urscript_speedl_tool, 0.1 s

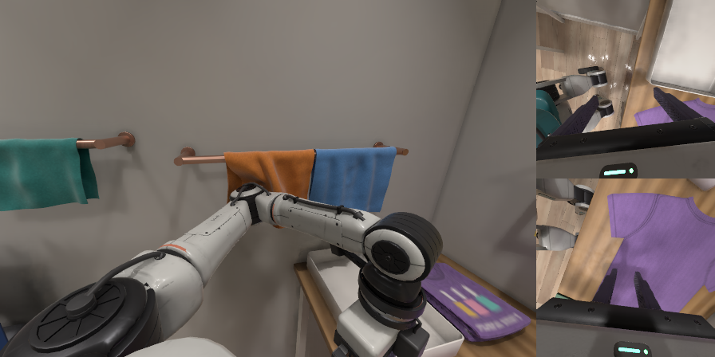R 388 392 -33, 0 100 0, 85 -1 53, 40. L 152 393 173, 0 100 0, 85 0 53, 128. Base. Head 58 18. Camera 1286, 0 31 95, 100 0 0

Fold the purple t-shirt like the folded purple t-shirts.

speedl(in_tool([0.000, 0.000, 0.000, 0.00, 0.00, 0.00]), a=5) # right
rq_move(175) # right
speedl(in_tool([0.000, 0.000, 0.000, 0.00, 0.00, 0.00]), a=5) # left
rq_move(0) # left
set_base([0.000, 0.000, -0.07])
set_head([0.00, 0.00])
